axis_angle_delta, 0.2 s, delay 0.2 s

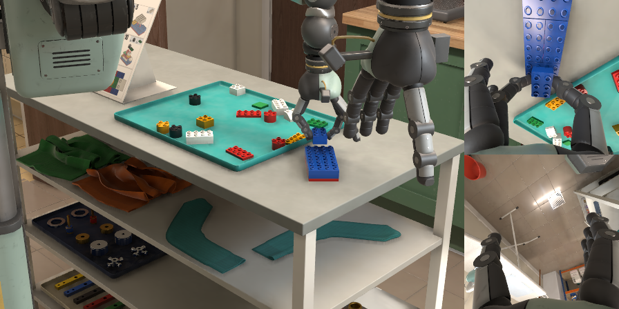R 383 -552 344, 0 0 -100, 0 100 0, 126, tips 0 -75 145, 23 74 147, 0 74 147, -23 74 147. L 594 145 65, 4 -1 -100, -94 33 -4, 26, tips 0 23 145, 23 -78 145, 0 -21 146, -23 -80 145. Base. Camera -42 -1297 702, 26 88 -40, 96 -29 -1

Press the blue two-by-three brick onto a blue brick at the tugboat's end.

right position: 0.0 0.1 0.1; rotation: -0.17 -0.98 0.11 0.1
left position: 0.3 -0.6 -0.8; rotation: -0.17 -0.30 0.94 0.5; gripper: 1.1; thumb: 0.0 -1.2 -0.4; index: 0.0 -0.1 0.0; middle: 0.0 1.8 -0.7; ring: 0.0 0.0 0.0
base: 0.0 0.0 0.0
